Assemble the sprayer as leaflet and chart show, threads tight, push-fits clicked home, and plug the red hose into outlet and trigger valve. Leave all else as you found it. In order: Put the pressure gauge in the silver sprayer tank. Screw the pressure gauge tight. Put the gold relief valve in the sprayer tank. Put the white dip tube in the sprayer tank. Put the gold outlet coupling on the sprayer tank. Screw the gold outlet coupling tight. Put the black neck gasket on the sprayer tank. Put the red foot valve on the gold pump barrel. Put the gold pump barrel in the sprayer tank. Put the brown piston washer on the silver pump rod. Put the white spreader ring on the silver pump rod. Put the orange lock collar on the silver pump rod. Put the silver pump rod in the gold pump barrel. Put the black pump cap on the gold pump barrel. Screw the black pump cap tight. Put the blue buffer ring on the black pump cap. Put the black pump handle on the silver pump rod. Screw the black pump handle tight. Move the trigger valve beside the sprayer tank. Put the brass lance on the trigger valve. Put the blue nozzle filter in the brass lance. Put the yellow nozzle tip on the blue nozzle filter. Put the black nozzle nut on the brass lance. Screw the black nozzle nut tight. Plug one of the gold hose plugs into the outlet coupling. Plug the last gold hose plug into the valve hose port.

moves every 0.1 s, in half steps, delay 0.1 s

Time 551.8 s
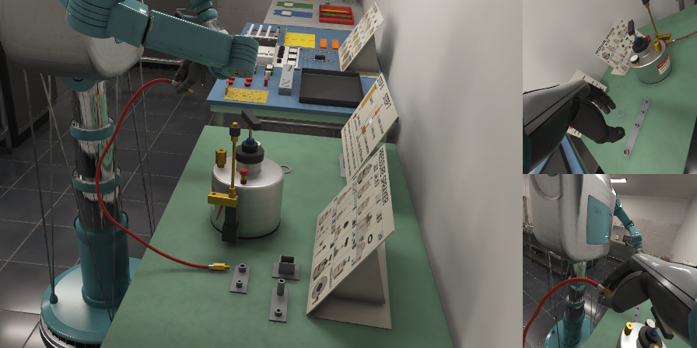C529 R461608545441577523497469595012t516533624i524559625m507560625e428557501 L473635673500600500418500558039t515480624i523426626m506426625e421559747

R522504529505558527500
R521504530509558525500
R518504531512558522500e448522479
R518502531515558522500e437532482
R518502531518560519500e430538484
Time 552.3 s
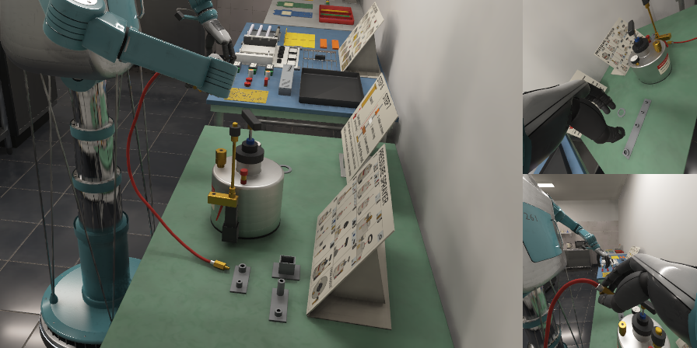C529 R467608554446560559553469579012t516533624i524559625m507560625e419562497 L473635673500600500418500558039t515480624i523426626m506426625e421559747

R515504531520560516500e425538487
R514504532525560515500e421540494
R514504535526560513500e421544502
R514504535527560512500e418554514
R512504536530560512500e413566531
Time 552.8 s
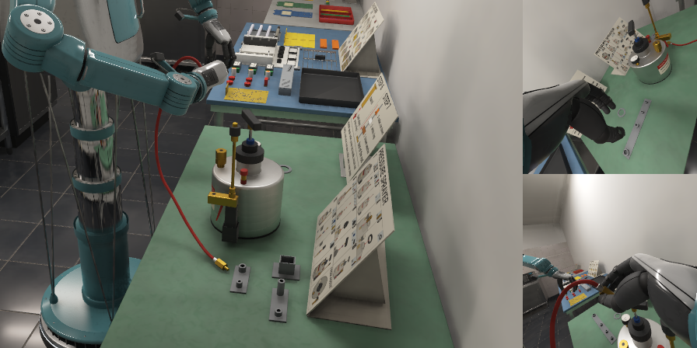C529 R473608564480538590589469532012t516533624i524559625m507560625e400572495 L473635673500600500418500558039t515480624i523426626m506426625e421558747

R511504538530560512500e408578551
R511504538530562512500e408588575
R513502539529562510500e408592600
R513502542527560512500e413590627
R513506539527558512500e425580649
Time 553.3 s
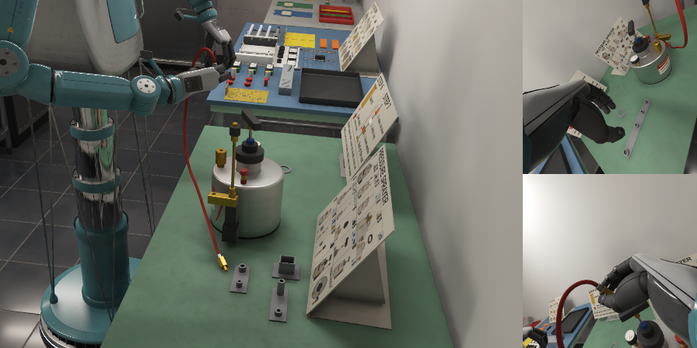C529 R478608574530512595594480473012t516533624i524559625m507560625e377593510 L473635673500600500418500558039t515480624i523426626m506426625e421559747

R512510536526556511500e439564665
R511526529520544508500
R506546522514530505500
R503568511507516504500
R502580504
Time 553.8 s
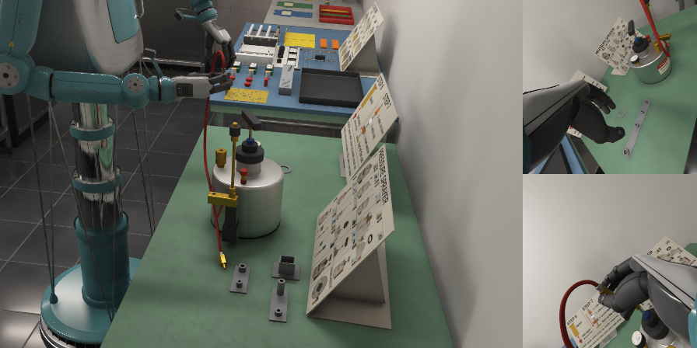C529 R482616581564500577577496436012t516533624i524559625m507560625e363607549 L473635673500600500418500558039t515480624i523426626m506426625e421559747

R499588501
R499588501e531506537
R501588501e537508510
R500588500500500500500e542510493
R500590500e551510490
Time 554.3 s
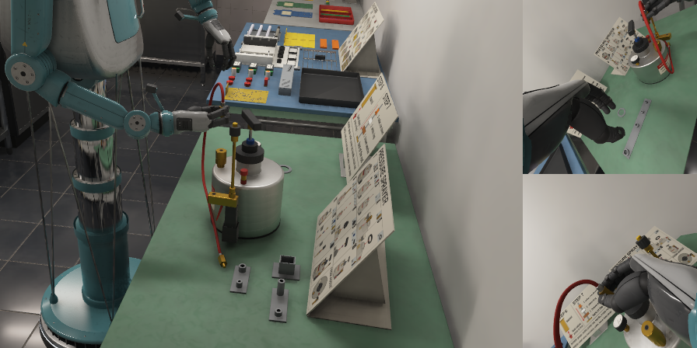C529 R482639582564500576576496436012t516533624i524559625m507560625e369609564 L473635673500600500418500558039t515480624i523426626m506426625e421558747

R501584499t503525490e554508493
R501552499e537504496
R500518500
hold
hold
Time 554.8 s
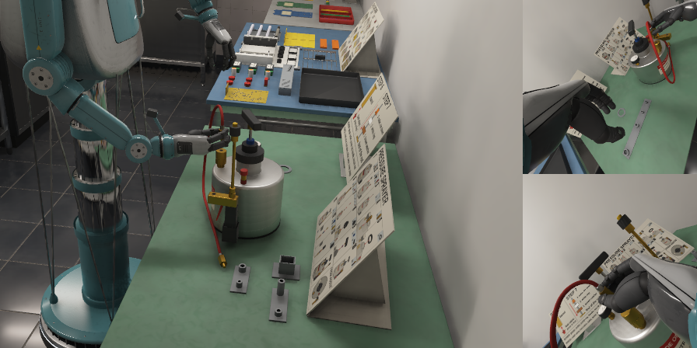C529 R482653581564500576576496436012t515533624i524559625m507560625e379611562 L473635673500600500418500558039t515480624i523426626m506426625e421559747

hold
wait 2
R499508499501500501500
R499514499504500501500
R500516500506500503500
R500516500506500503500
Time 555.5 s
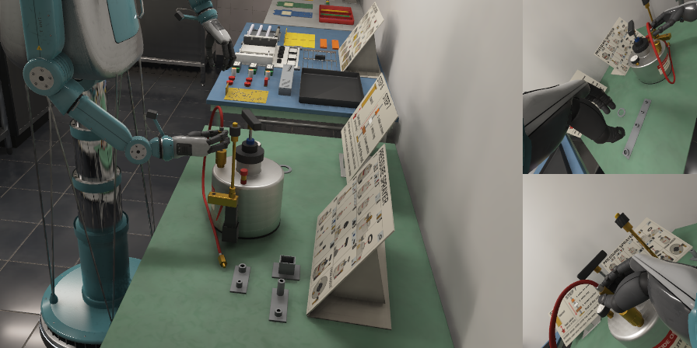C529 R482655581564499577576498436012t515533624i524559625m507560625e380611562 L473635673500600500418500558039t515480624i523426626m506426625e421559747

R500510500
R500504500501500501500
R500500500
hold
hold
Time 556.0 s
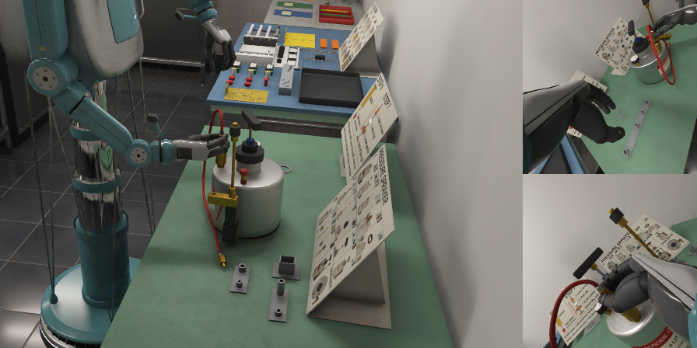C529 R482657581564498576576501436012t515533624i524559625m507560625e382611562 L473635673500600500418500558039t515480624i523426626m506426625e421559747

R500506500
R500514500e514500494
R500516500e518500492
R500512500
R500508500
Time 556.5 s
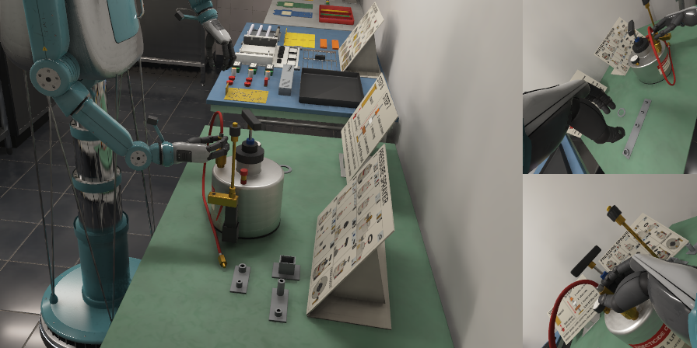C529 R482659581564498576576500436012t515533624i524559625m507560625e384611561 L473635673500600500418500558039t515480624i523426626m506426625e421559747

hold
hold
hold
R499506499
R499510499
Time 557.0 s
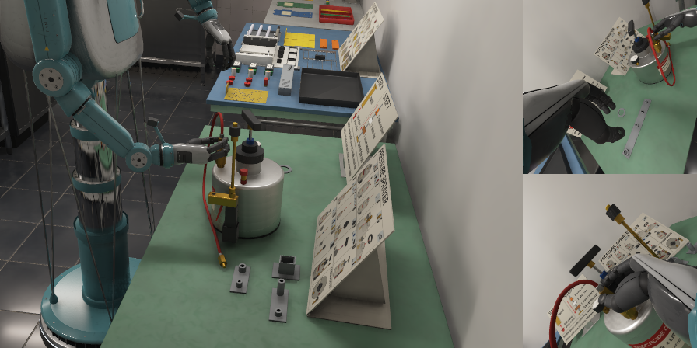C529 R482660581564498576577500436012t516533624i524559625m507560625e385611561 L473635673500600500418500558039t515480624i523426626m506426625e421559747

R499512499
R499512499
R497516500
R497518500
R497518500
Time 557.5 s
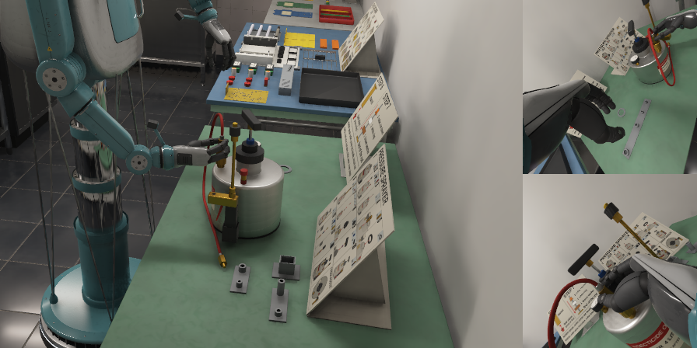C529 R482661581564498577577500436012t518533624i524560625m507560625e388611561 L473635673500600500418500558039t515480624i523426626m506426625e421559747

R494520500
R494522500
R494518500t498523490i497486494
hold
hold
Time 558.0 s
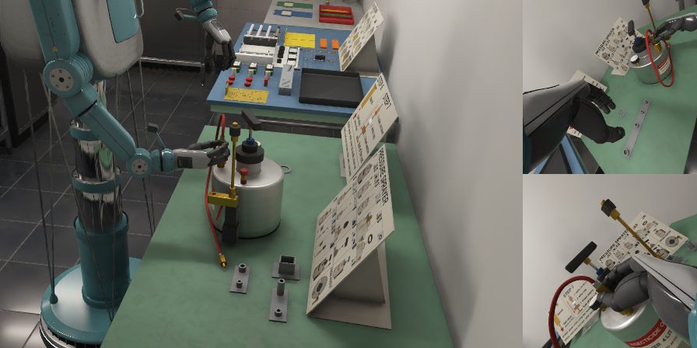C529 R482663581564497576576499436011t520534624i524560626m507560625e392611562 L473635673500600500418500558039t515480624i523426626m506426625e421559747

Rt496522491m498488495
hold
hold
Rt499523490i498487495m499488494
R493518499
R491520497
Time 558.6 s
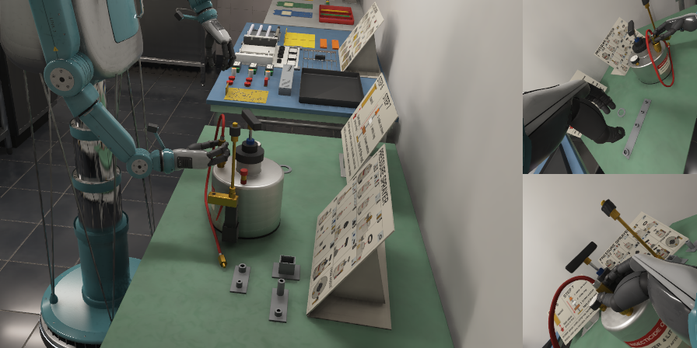C529 R482663581564497576576499436011t520534623i524560625m506560625e392611562 L473635673500600500418500558039t515480624i523426626m506426625e421559747

R490520496
R490522496
R489522495
hold
hold
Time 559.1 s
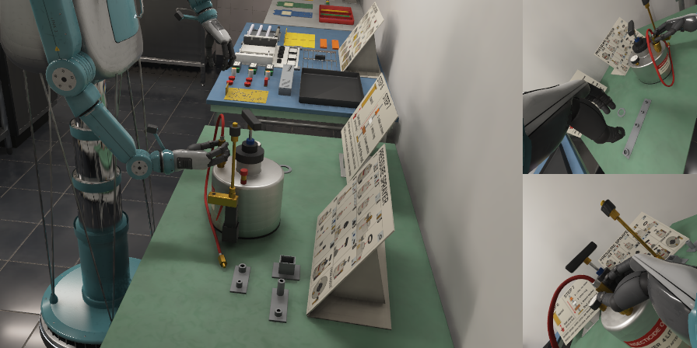C529 R482663581564496577577499436011t521535623i525561625m507561625e393611562 L473635673500600500418500558039t515480624i523426626m506426625e421559747

hold
hold
hold
hold
R489524498
R487528496
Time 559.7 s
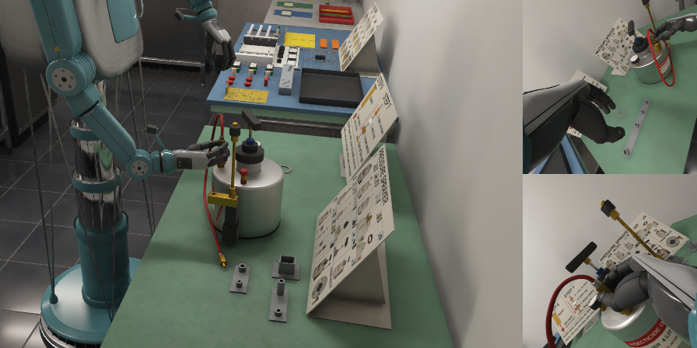C529 R482663581564496577577498436011t521535623i525561625m507561625e393611561 L473635673500600500418500558039t515480624i523426626m506426625e421559747

hold
hold
hold
R487530496
R487532496
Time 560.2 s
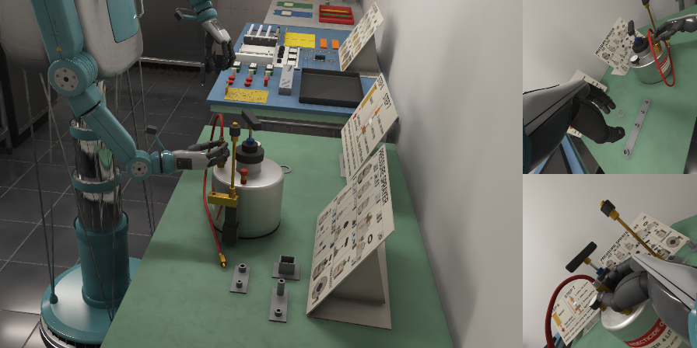C529 R481664581564495577577498436011t521535623i525561625m507561625e394610561 L473635673500600500418500558039t515480624i523426626m506426625e421559747

hold
hold
hold
R489536495
R489538495
hold
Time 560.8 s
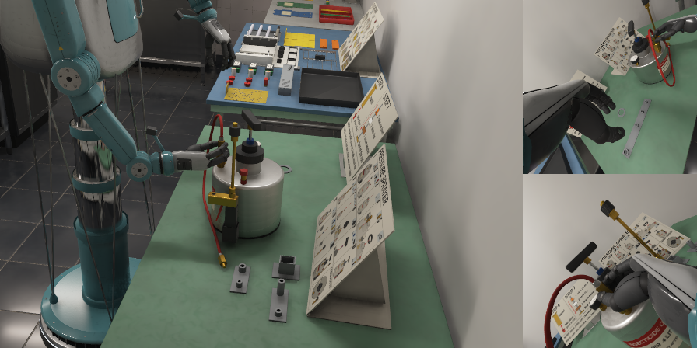C529 R482664581564494577577497436011t521535623i525561625m508561625e397610561 L473634673500600500418500558039t515480624i523426626m506426625e421559747

hold
hold
hold
hold
R487540493
R486542495
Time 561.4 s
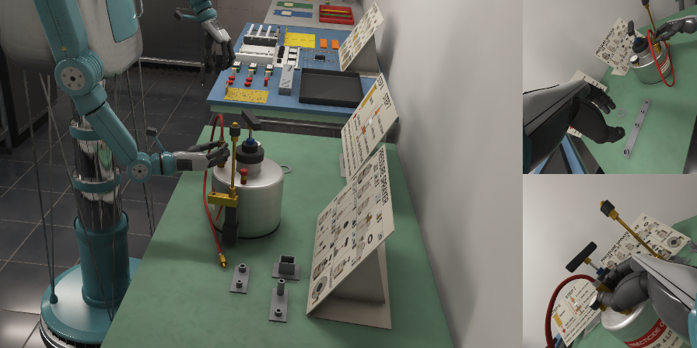C529 R482664581564494577576496436011t521535623i525561625m508561625e399610561 L473634673500600500418500558039t515480624i523426626m506426625e421559747

R486542495
hold
hold
hold
R487540493
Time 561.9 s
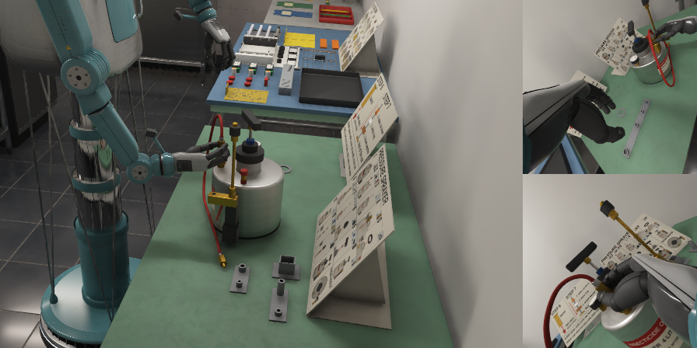C529 R481664581564493576576496436011t521535623i525562626m509562626e403609561 L472634674500600500418500558039t515480624i523426626m506426625e421559747

hold
hold
R487542493
R486542495e529492492
Re522494494
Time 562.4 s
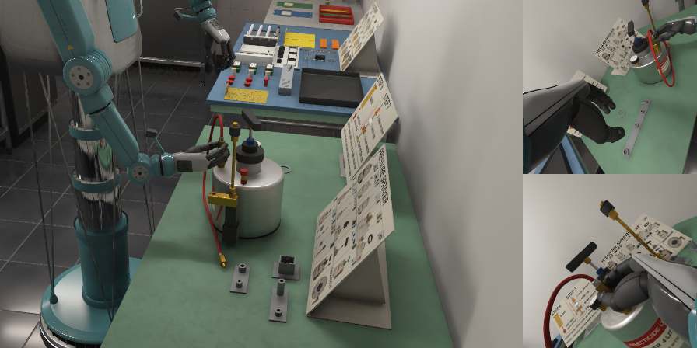C529 R482665581564493576576495436011t521535623i525562626m509562626e404609561 L472634674500600500418500558039t515480624i523426626m506426625e421559747

R506502497501500501500e493502502
Re484506502
R504506498
hold
Rm499490496
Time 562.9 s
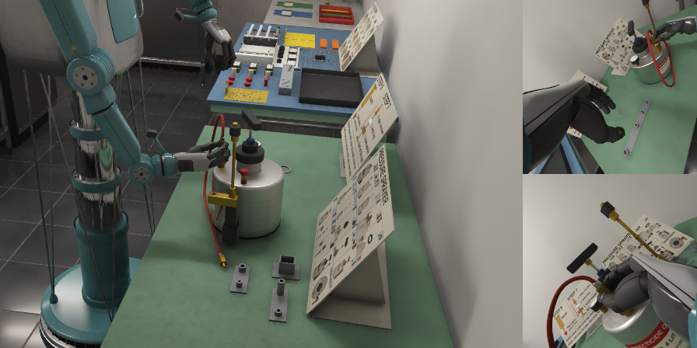C529 R482664581564492576576494436011t519534623i524560625m507559624e406608560 L473634673500600500418500558039t515480624i523426626m506426625e421559747

hold
hold
R501506499499500504500
R501502499
R501498499
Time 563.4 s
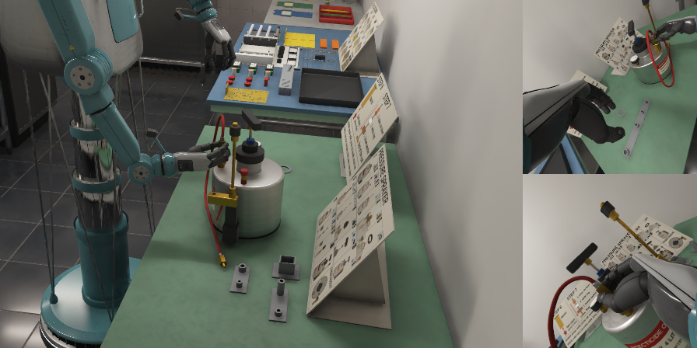C529 R482664581564492576576495436011t519534623i524560625m507559625e404608561 L473634673500600500418500558039t515480624i523426626m506426625e421558747

R501496499
Rt501525490
hold
hold
R503502500t501513496i499494498m499494498
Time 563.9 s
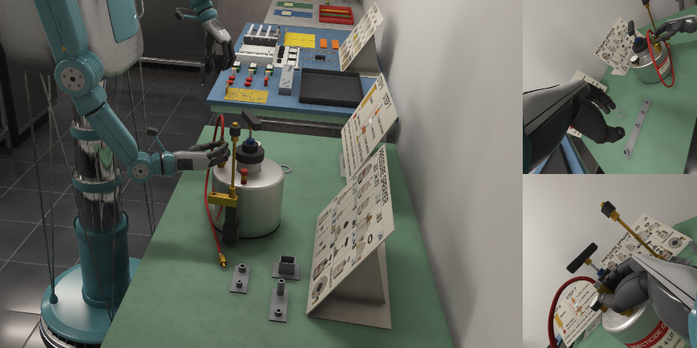C529 R482663581564493577576496436011t518534623i524560625m507560625e398610561 L473634673500600500418500558039t515480624i523426626m506426625e421558747

R503504500t500501500i500500501m500499500
Rt500499500i500501500m500501500
Rt500499500i500502500m500502500
R500500500t500499499i500502499m500503499
R497496497t500499500i500503500m500504500
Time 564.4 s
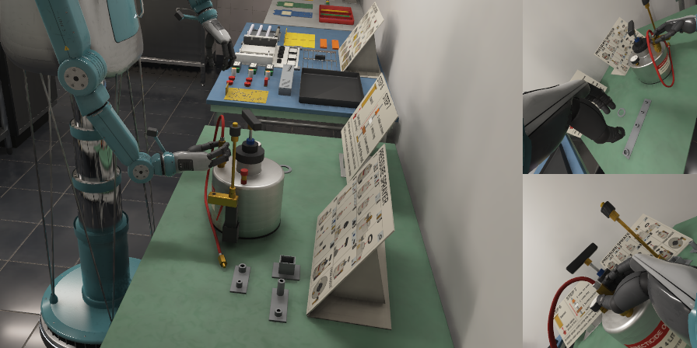C529 R482663581564493576576495436016t518531624i524562625m507561625e400609561 L473634673500600500418500558039t515480624i523426626m506426625e421558747

R496490496t500499499m500503500
R496488496i500502500
hold
Rt499499501m500501500
Rt498499501i500501500
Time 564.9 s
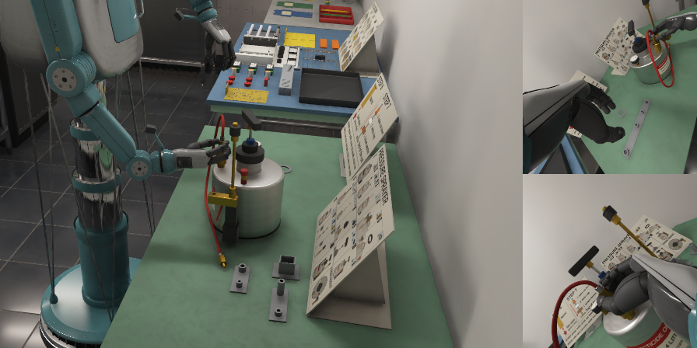C529 R482661580564493576576496436021t518529623i524565625m507565625e393611561 L473634673500600500418500558039t515480624i523426626m506426625e421558747

Rt498499501
Rm499501500
R500496500
R499492501t499500500
R499494501
hold
